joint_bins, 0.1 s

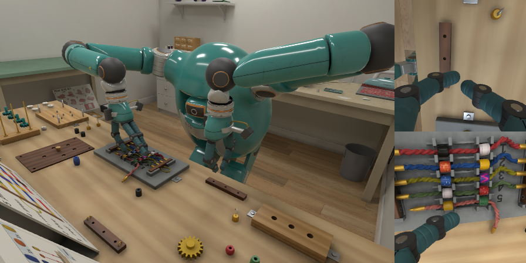R joints 116 58 -75 116 97 -80 -5, 440 -54 60, 1 14 -99, 1 99 14, 85, tips 0 -9 143, 12 82 143, -12 104 128. L joints 149 90 -114 131 -69 77 62, 381 243 93, -7 0 -100, 100 0 -7, 48, tips 0 9 145, 12 -9 146, -12 -103 128. Torso joints 360. Base. Camera 851 517 434, -73 -54 -42, -60 80 4

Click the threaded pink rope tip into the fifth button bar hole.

128 128 128 128 128 128 128 155 128 128 128 128 122 130 128 128 128 128 128 128 128 128 128 128 98 128 128 128 128 128 128 128 128 128 128 128 128 128
